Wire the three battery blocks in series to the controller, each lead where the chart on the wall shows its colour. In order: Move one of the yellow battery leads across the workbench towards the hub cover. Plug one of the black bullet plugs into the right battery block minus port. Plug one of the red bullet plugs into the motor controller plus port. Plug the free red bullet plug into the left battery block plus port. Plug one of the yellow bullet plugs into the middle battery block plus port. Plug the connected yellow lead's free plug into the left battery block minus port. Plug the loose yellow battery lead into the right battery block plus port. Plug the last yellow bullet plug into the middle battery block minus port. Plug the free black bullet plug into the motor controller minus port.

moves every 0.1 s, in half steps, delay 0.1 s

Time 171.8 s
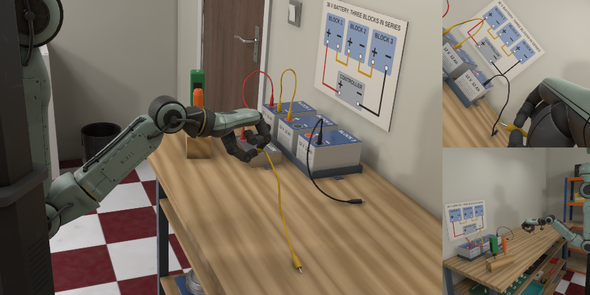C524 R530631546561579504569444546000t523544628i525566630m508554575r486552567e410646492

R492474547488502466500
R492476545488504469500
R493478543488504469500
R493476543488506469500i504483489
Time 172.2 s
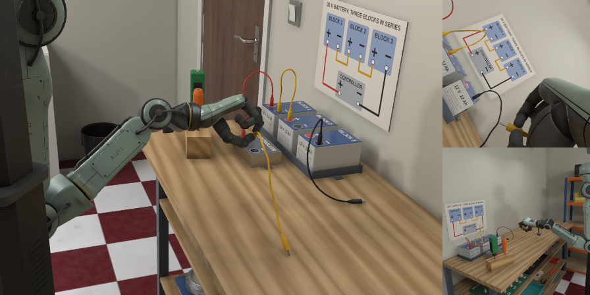C524 R528625556579561495554433550000t523544628i525566630m508554575r486552567e409646489

R492476545488506472500t502517490i503485490
R493476546488508472500t502514493i503488493
R494474548486510470500t501511494i502490494r500501499
R494472553484510470500t501508496i499492496
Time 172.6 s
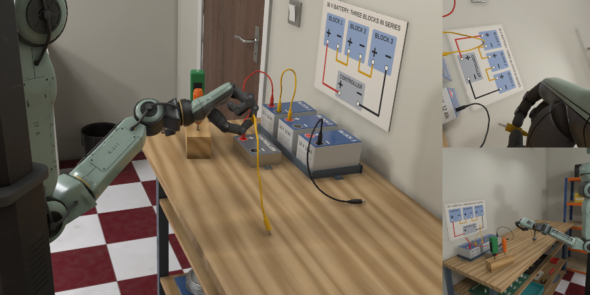C524 R527618566590540486541427554000t523543629i530566630m508554575r486552567e413646491

R495470558482510471500t502510494i497492495
R496468562482512471500t503513493i501490494r500500501
R495466565479514471500t502512494
R499464572476512476500t502510495i501492495
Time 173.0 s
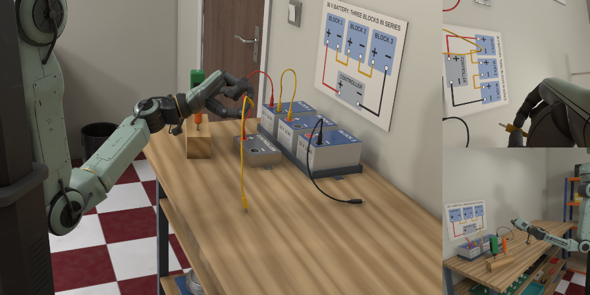C524 R526610579595516473530426561000t523543628i526566630m508554575r486552567e419646500

R506464579472512481500t502509495i501493496
R528480575470512488500
R556504568468508495500
R574526551471502508500t502511494i501490494
